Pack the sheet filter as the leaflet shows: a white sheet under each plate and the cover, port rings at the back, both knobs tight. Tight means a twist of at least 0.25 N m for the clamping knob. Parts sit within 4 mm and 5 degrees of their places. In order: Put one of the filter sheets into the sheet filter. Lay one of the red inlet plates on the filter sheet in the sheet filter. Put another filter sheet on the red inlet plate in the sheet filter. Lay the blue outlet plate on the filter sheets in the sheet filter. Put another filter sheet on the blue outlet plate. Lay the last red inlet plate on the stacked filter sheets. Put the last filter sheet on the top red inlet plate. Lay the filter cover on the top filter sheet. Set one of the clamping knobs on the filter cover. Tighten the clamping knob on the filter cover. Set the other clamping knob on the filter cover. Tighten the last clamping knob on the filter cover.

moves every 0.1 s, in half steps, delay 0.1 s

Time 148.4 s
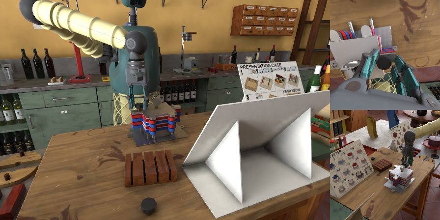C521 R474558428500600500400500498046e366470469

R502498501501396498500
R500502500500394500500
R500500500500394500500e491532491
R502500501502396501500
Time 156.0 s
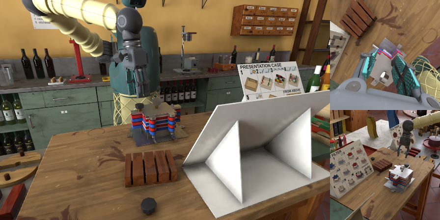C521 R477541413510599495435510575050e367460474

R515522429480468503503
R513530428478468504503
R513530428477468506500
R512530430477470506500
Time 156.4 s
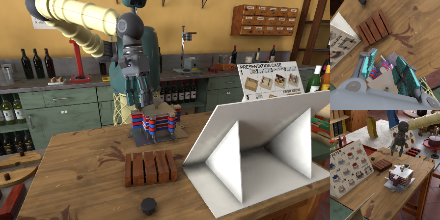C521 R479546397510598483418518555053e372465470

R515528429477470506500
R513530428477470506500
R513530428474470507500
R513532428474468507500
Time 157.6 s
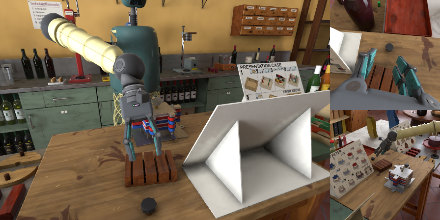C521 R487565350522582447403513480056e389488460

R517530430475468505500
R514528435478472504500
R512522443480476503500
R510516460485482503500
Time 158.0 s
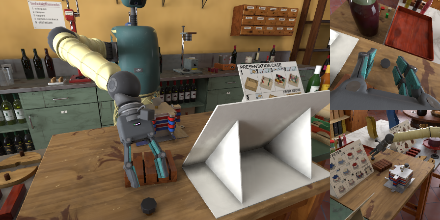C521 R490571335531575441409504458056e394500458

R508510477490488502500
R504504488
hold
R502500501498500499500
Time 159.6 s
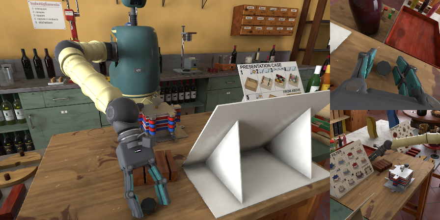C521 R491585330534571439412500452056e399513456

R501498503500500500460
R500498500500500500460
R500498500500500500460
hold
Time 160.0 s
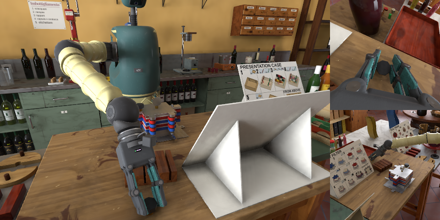C521 R491584330534571439412500452034e399512456

hold
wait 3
R501476503
R502452510
R505432534
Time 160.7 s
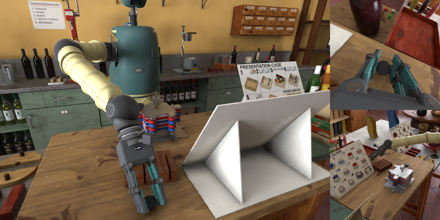C521 R491581331534571438412500452034e398511456

R510428562500498500500
R513430579500496500500
R514438589502494501500
R517442592502494501500
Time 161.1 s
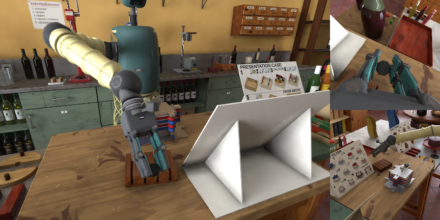C521 R493566344535571438413500451034e390496458

R516442594502496501500
R517448597502496501500
R518454600502496501500
R518462602502496501500
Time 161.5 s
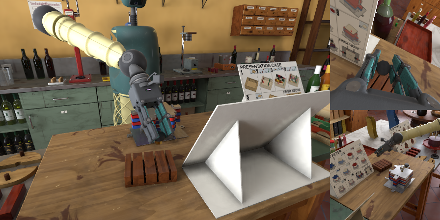C521 R497554365537571439415500448034e381480463

R518466604502496501500e472458519
R518474607
R520480608502498501500
R519488610502498501500
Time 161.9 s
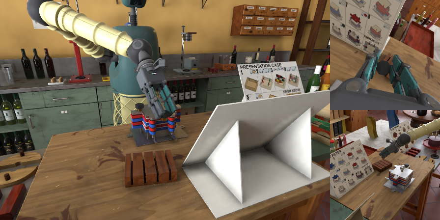C521 R501548387538571440416500446034e375470467

R519492610
R519496610502498501500
R519498610
R521498610502498501500
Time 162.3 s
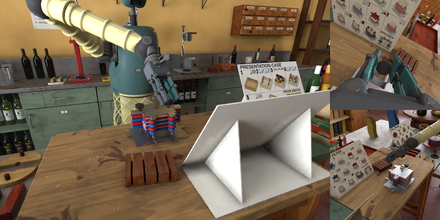C521 R505546411538571441416500445034e373463471

R520498608
R518506602502498501500
R516516590
R511526556500498500500
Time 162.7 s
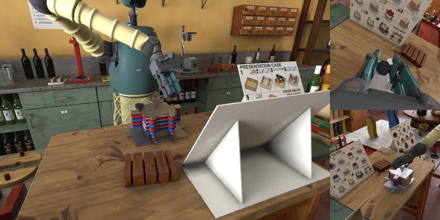C521 R509546434539571442417500444034e375458473

R506532523
R502522505
hold
hold
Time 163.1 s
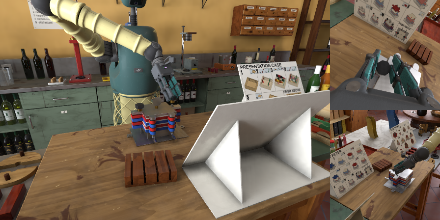C521 R510551439539571442417500444034e378460471

hold
R500508500
R500516500
R502514501
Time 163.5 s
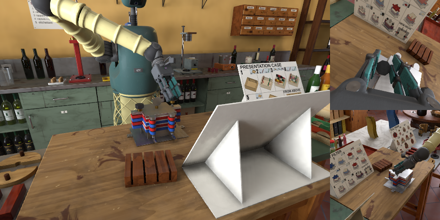C521 R510553439539571442417500444034e378461471

R502508501500502500500
R498502499500508500500
R496500498500514500500
R498500499500518500500
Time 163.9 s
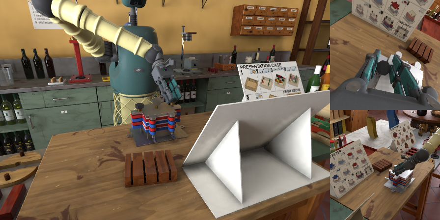C521 R510554439537571441415500447034e379462470

R499502502500520500500
R503502504500520500500
R504500502499520502500
R504498500499520502500
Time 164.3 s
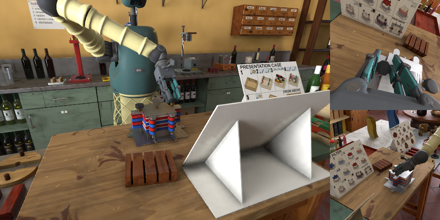C521 R510554439528572436408500460034e384461470

R504498497500520500500e526504498
R500500496498518499500
R498500495498518499500
R499502497498520499500
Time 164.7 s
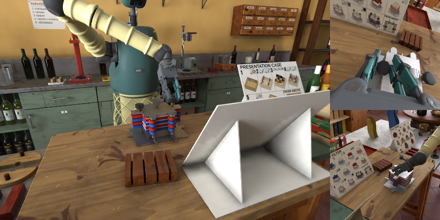C521 R510554439518572433404500473034e391461470

R500504500498518499500
R500506500498510499500
hold
hold
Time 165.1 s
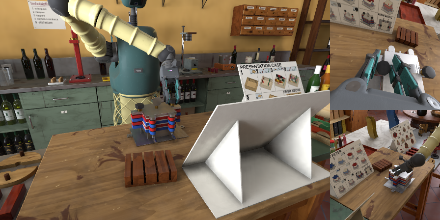C521 R509555439511571431401500484034e395461470

hold
R501498498500500500516
hold
hold
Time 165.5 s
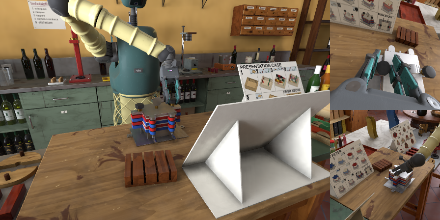C521 R509555438511571431401500484041e395461470

hold
R499502502502500501500
R499502502508500502500
R500502500515500501500
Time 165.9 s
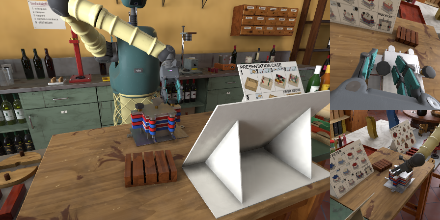C521 R509555439511572432401500484050e395461470

R502502501523500503500
R502504501529500506500
R501504503531500505500
R501504503533500506500
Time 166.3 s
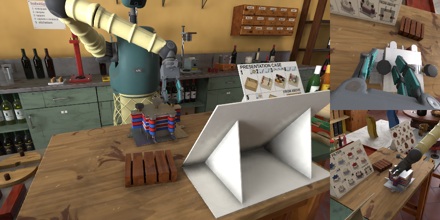C521 R509556439509584446401500484050e393463469

R499502502533500506500
R499504502533500506500
R501504503534500504500
R501502503534500504500
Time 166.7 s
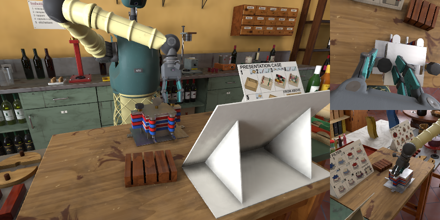C521 R509557439505595468401500484050e392467467

R501502503533500506500
R501502503531500505500
R502504501527502505500
R500502500519502503500
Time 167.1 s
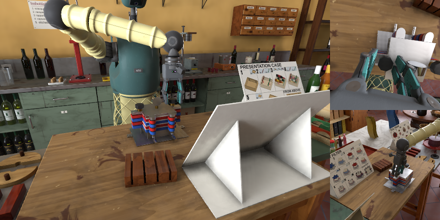C521 R509557440502600492401500484050e392474464

R499502502512500502500
R499500502506476501500
R502498501502434501500
R502500501500406500500
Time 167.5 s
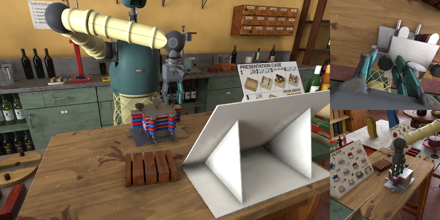C521 R509557440500600500404500470050e393478463

R500502500500398500500e494532490
R500500500500396500500
R500500500500396500500
R502500501502396501500
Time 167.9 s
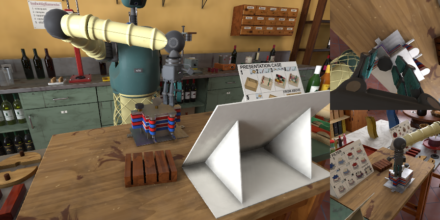C521 R509558440500600500452500412050e392484461

R502500501502396501500
R502500501500396500500
R500500500500396500500e497526494
R501498503502398501500
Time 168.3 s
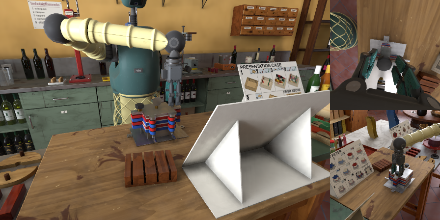C521 R509557440500600500529500404050e391488460

R500502500502398501500
R502500501501396498500
R499500502501396498500
R500500500500420500500
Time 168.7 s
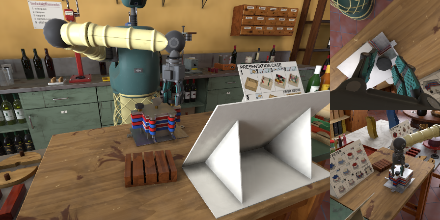C521 R509558440500600500588500452050e391493459

R500500500499462502500
hold
R502498501500500500500
hold
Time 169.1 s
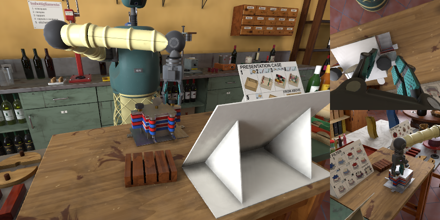C521 R509558440500600500597500477050e391494459

R498500499500504500460
R496500500500510500460
R495498502500534500460e496500500
R500498500500570500467
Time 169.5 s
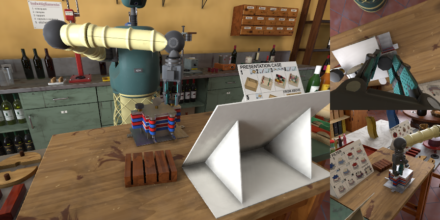C521 R509558440500600500596500471033e390494459

R500498500500594500500
R500498500498602499500
R500498500499602502500e503484504
R500498500499602502500
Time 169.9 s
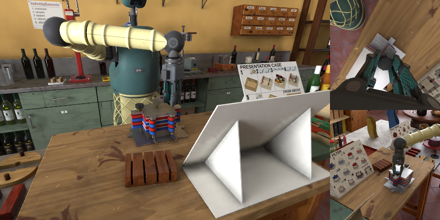C521 R509558440500600500555500416032e390491459

R500498500497602501500
R500498500497602501500
R500498500497604501500
R500498500497604501500e503476506
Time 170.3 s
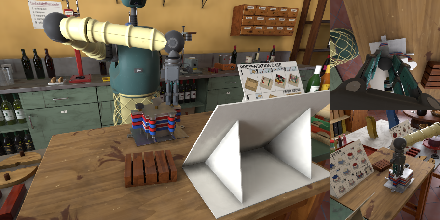C521 R509558440501600501481501402032e391487460

R500498500497602501500
R498498499498602504500
R498498499498602504500
R498498499496602503500e507474508
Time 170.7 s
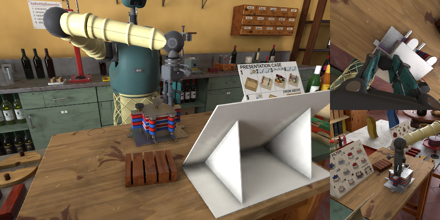C521 R509558440501600501418501443032e392482462

R498498499498602504500
R498498499498602504500
R498498499498604504500
R498498499498604504500
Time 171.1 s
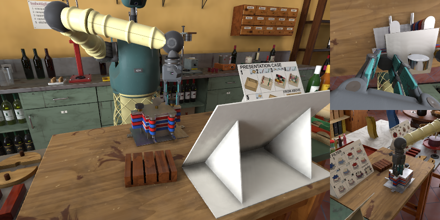C521 R509558440502600500401501517032e393476463

R498498499498602504500
R496498498500602504500e516466513
R496498498500602504500
R496496498500602504500
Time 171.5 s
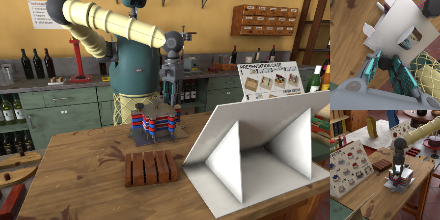C521 R509558440502600500442501581032e395469466

R496496498500580504500
R496496498500540504500
hold
R496496498501500503500
